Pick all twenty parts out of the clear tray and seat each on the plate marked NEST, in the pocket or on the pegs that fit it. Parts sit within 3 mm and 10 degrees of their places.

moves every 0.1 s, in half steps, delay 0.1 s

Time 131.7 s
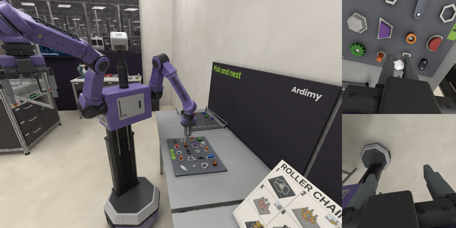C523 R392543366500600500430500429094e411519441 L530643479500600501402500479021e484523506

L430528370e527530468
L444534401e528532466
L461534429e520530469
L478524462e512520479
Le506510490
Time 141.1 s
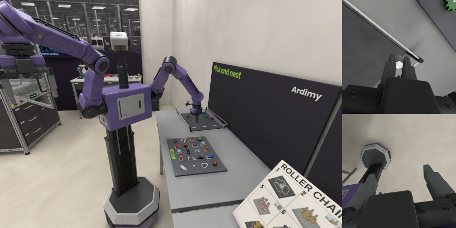C523 R392543366500600500430500429094e411519441 L552642528500600501426501433016e498528507

L492502321497506501500e469496486
L492500321e484496496
L490498320497504501500e499500497
L488500320498504499500e507508492
L485504321498504499500e520516488
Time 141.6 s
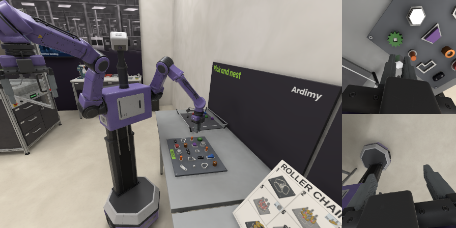C523 R392543366500600500430500429094e411519441 L550643492500600501424500435016e491528501

L485516332498504499500e526530478
L486530347e534540472
L488536380e529544468
L492536415
L495524453
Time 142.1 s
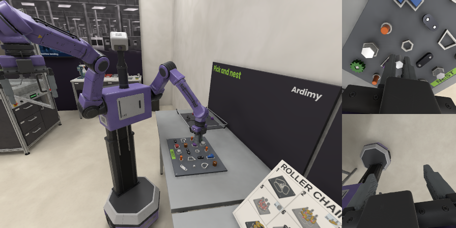C523 R392543365500600500430500429094e411519441 L547647462500600501422501437016e496534496

hold
L498504493
hold
hold
hold
L502514501
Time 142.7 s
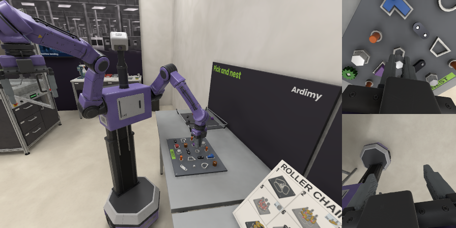C523 R392543366500600500430500429094e411519441 L546650458500600500422500437016e497537494

L502526501
L502534501
L501532498
L500528500
L500524500
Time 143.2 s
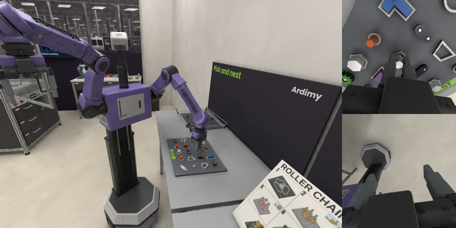C523 R392543366500600500430500429094e411519441 L547655458500600500422500437016e499540493

hold
hold
hold
hold
L500502500
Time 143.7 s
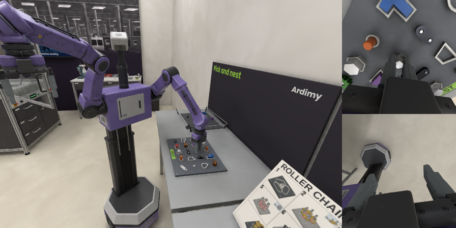C523 R392543366500600500430500429094e411519441 L547657458500600500422500437016e500542492

hold
L500502500500500500511
hold
hold
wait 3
L500488500
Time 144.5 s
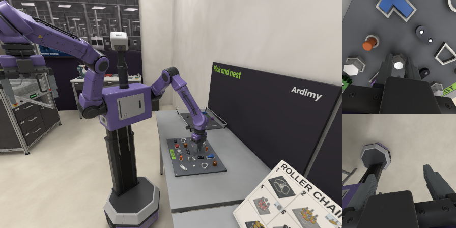C523 R393543365500600500430500429094e411519441 L547657457500600500422500437027e500542492

L499470502
L505450519
L513436550
L528438590
L537456626
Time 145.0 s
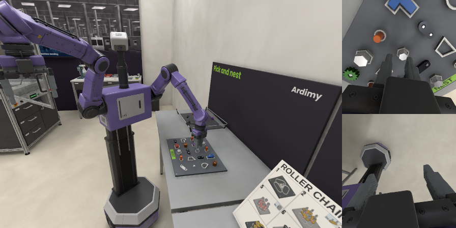C523 R392544365500600500430500429094e411519441 L548650461500600500422500437027e498537495

L544478652499500502524
L547494662e535470576
L548500666502500501500e537476576
L548502664e537482576
L548500664e539486583
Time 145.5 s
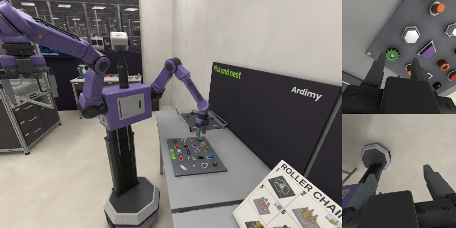C523 R393543366500600500430500429094e411519441 L557645492500600499422499437051e504529510

L548500666e540492586
L549500669e537498587
L551500669e537502587
L551500668e535508588
L550500665e532514589
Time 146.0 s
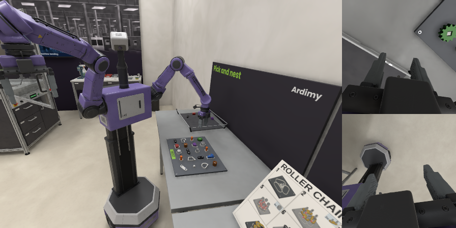C523 R392543366500600500430500429094e411519441 L567646525500600500422499437051e512527529

L549500667e530520589
L551500668e528526588
L551500668e528530588
L551500668e526536587
L551500669e525542587
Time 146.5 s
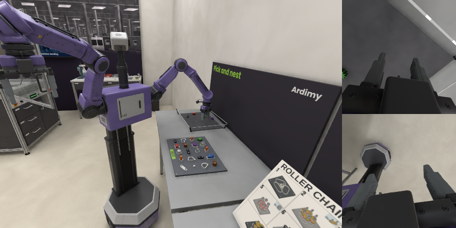C523 R392543366500600500430500429094e411519441 L577646559500600500422499437051e518531547

L551500669e529552575
L548504664e532560566
L547510655e532568562
L542514632501500498500e527566558
L532516600
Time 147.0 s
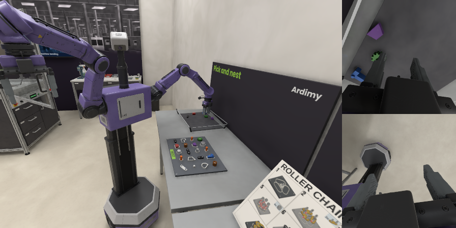C523 R392543366500600500430500429094e411519441 L587647591499600500422499437051e524541563

L520514565
L511508532
hold
hold
hold
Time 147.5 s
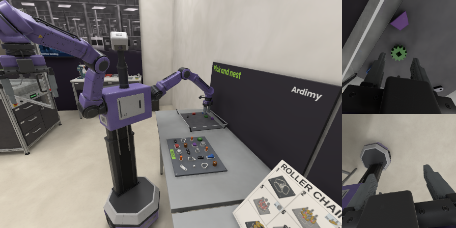C523 R392543366500600500430500429094e411519441 L590649602500600500422500437051e527550570

hold
L501514503
L499528502
L499546502
L500554500
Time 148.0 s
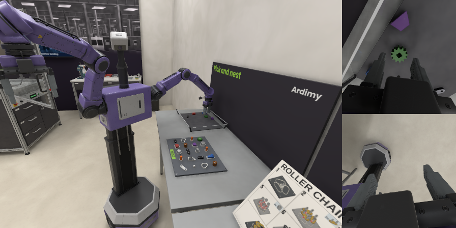C523 R392543366500600500430500429094e411519441 L590651602500600500422500437051e527551570

L500548500
L500536500
L500518500
hold
hold
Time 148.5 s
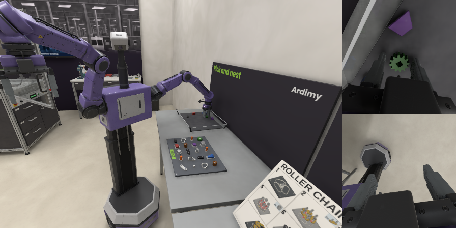C523 R393543366500600500430500429094e411519441 L590659602500600500422500437051e529556572

L500500500500500500460
L500500500500500500460
L500500500500500500460
hold
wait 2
L500480500
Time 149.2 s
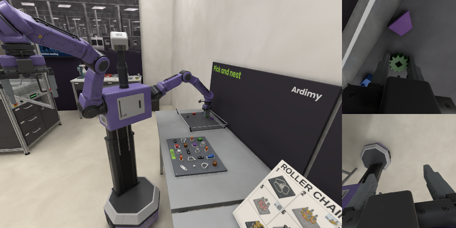C523 R392543366500600500430500429094e411519441 L590659602500600500422500437037e529556572

L499460497
L493430478
L484414451
L473424408500498500500
L461450372
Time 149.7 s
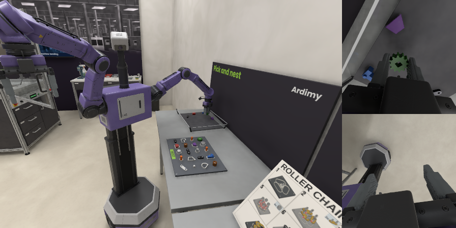C523 R393543366500600500430500429094e411519441 L589649598501600500422500437037e527549569

L454478345499496502500
L450492335499494502500
L450498335499492502500
L449500332499492502500
L449500332499492502500
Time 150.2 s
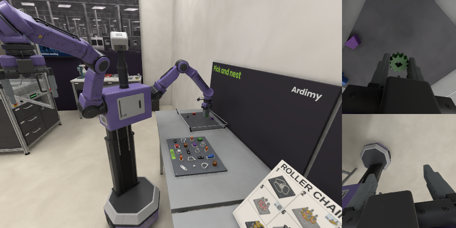C523 R393543366500600500430500429094e411519441 L580644568501600501425501434037e521534552

L449500332499492502500
L449500332499492502500e467478402
L449502332499492502500e463484400
L449502332499494502500e461490401
L449502332497494501500e459496407
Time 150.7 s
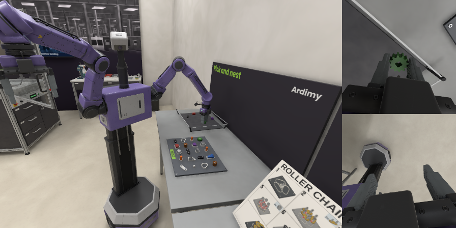C523 R392543366500600500430500429094e411519441 L570644534500600501429501430037e514528532

L451500333497492501500e457500411
L451500333497492501500
L451500333499492502500
L449502332499492502500
L449502332499492502500
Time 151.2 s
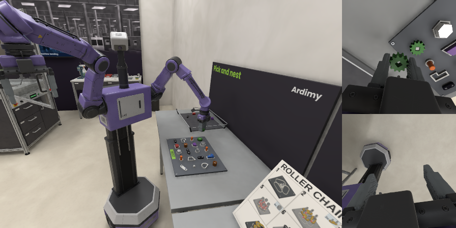C523 R392543366500600500430500429094e411519441 L560644501500600501433501426037e505528514

L449502331498492499500
L449500332498492499500
L449502332497492501500e476530446
L449502332499492502500e492532459
L451502333499494502500e512536468
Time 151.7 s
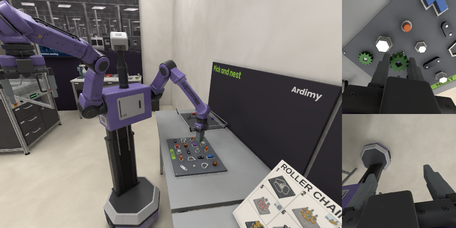C523 R392543365500600500430500429094e411519441 L550645467500600501437501422037e496533498

L451502331498494499500e517544466
L452504334498494499500e520554460
L455516343498494499500e523566457
L458528359e528578455
L469538392e525574463
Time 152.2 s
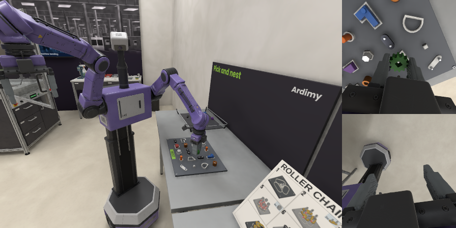C523 R392543365500600500430500429094e411519441 L540646434500600501440501420037e498542490

L478536423e521562474
L491526458
hold
hold
hold
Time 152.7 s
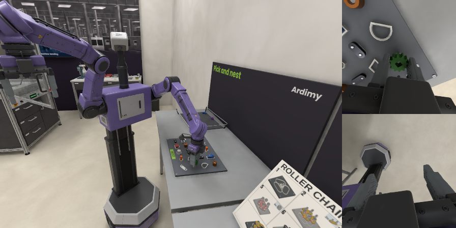C523 R393543365500600500430500429094e411519441 L536652422500600501441500419037e502554485

hold
hold
L500514500500498500500
L500526500
L499534502
L502532501
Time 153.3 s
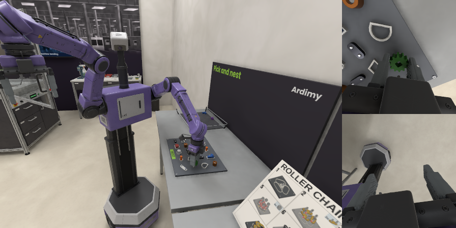C523 R392543366500600500430500429094e411519441 L536653422500600500441500419037e502555485

L502526501
L500522500
L500516500
hold
hold
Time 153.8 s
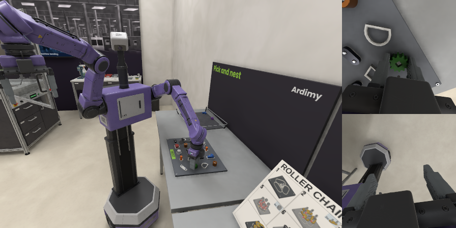C523 R392543365500600500430500429094e411519441 L536659422500600500441500419037e503558483

hold
hold
L499502502500500500511
hold
hold
hold
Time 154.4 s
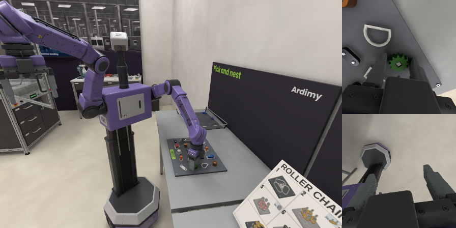C523 R392543365500600500430500429094e411519441 L537659422500600500441500419048e503558483

L500488500
L500468500
L504444517
L511424545500498500500
L520426587500492500500
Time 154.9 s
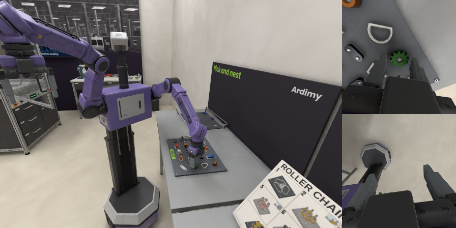C523 R392543365500600500430500429094e411519441 L537654423500600500441500419048e502556484

L528446627500482500500
L534472657501468503485
L535490670501456503500
L532498673501446503500
L529500674502440501500
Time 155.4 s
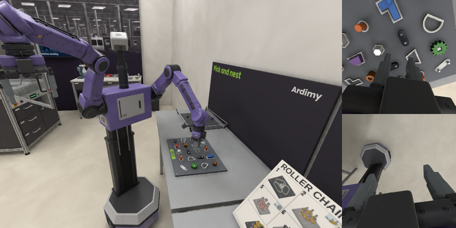C523 R392543366500600500430500429094e411519441 L543645449500600499457499410033e503538498

L525500675502438501500
L522500676502436501500
L520502677502436501500
L517502678502436501500
L515502679502438501500
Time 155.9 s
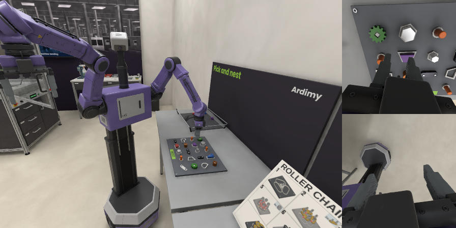C523 R392543366500600500430500429094e411519441 L548645484500600499499499400033e503527513

L511500678502438501500
L509500677502438501500
L505500677503436499500
L503500677503436499500
L500500678502436501500
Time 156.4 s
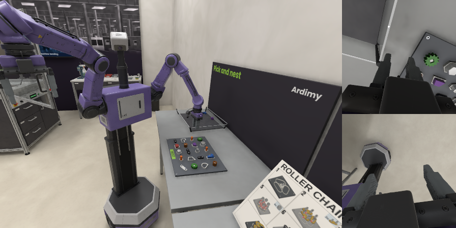C523 R392543366500600500430500429094e411519441 L551645520500600499541499409033e504522528

L498500677502438501500
L493502679502438501500
L489502680504438501500e512504554
L485502678504436501500e519510533
L483500678504438501500e532518512
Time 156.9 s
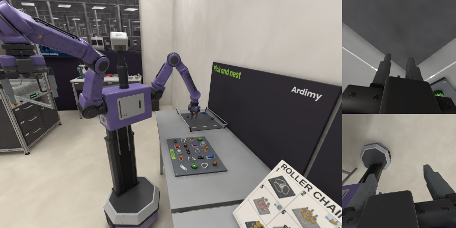C523 R392543366500600500430500429094e411519441 L550646555500600499576500435033e505521542

L483500678503440499500e540526513
L482504675503450499500e546532526
L480510668503460499500e548538542
L480514647503474499500e547540544
L484516614e539536538
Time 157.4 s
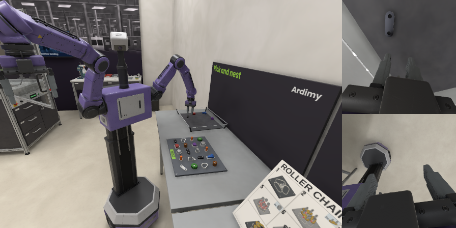C523 R392543365500600500430500429094e411519441 L546647590500600499594500466033e512526548

L488514575504494500500e526526527
L493508540
hold
L499500504
hold
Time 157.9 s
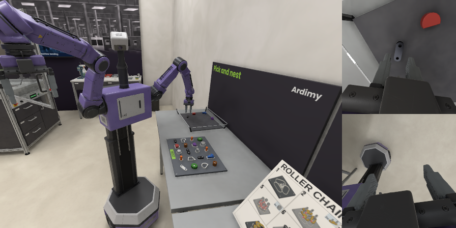C523 R392543366500600500430500429094e411519441 L544649602500600500596500470033e517531554

hold
L500514500
L500530500
L498548499
L500556500
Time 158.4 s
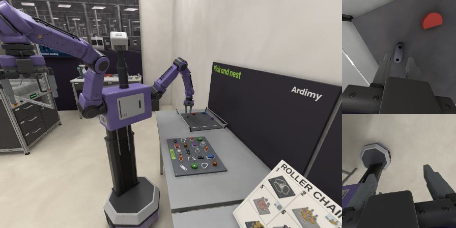C523 R392543365500600500430500429094e411519441 L544652602500600500596500471033e518532555

L500550500
L500538500
L500520500
hold
hold
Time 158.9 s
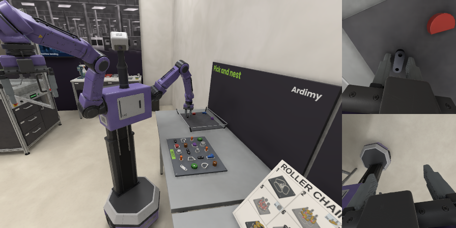C523 R393543366500600500430500429094e411519441 L544660602500600500596500470033e521536559

L500500500500498500468
hold
hold
hold
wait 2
L500480500
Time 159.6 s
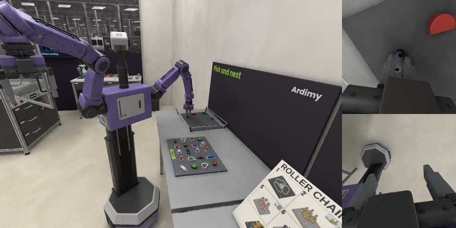C523 R392543366500600500430500429094e411519441 L544660602500600500596500471018e521536559

L500458496
L505428476500502500500
L509414448500504500500
L518426404500512500500
L521452367500522500500
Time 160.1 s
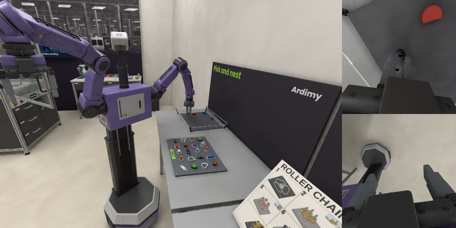C523 R393543366500600500430500429094e411519441 L545649598500600501595500470018e517531553

L522480341497536501500
L521494333497548501500
L518500329497558501500
L514500330497562501500
L510500328498566499500e461492423
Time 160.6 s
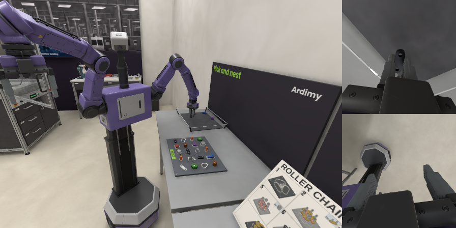C523 R393543366500600500430500429094e411519441 L550645566500600501583500445018e510524535

L504498328498566499500e460494427
L500500327498568499500e460498431
L498500328497568501500
L493500328497568501500
L489500329497568501500
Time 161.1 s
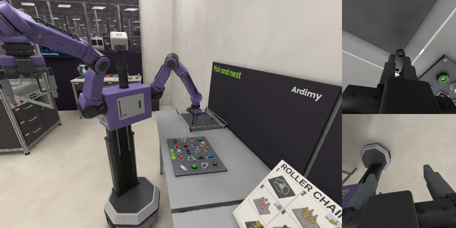C523 R392543365500600500430500429094e411519441 L550645531500600501549501413018e502523519

L484500329498568499500
L481500328498568499500
L476500328498568499500
L472500328497568501500
L466500331497568501500
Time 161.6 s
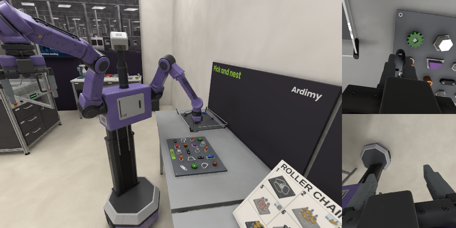C523 R392543365500600500430500429094e411519441 L547645497501600501505501400018e494525508

L462500331497568501500e487522461
L458498332497568501500e501522470
L456498331497566501500e512526475
L453498332497566501500e518530475
L448500334497566501500e517538466
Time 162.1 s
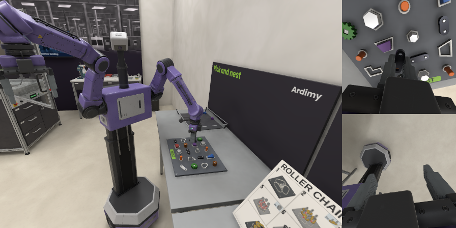C523 R392543365500600500430500429094e411519441 L538645464500600501459501409018e491530500

L443500337497562501500e521544461
L439504340498556499500e525552458
L438516348498544499500e528564455
L444528363498532499500e531576454
L455536393497520501500e528572459
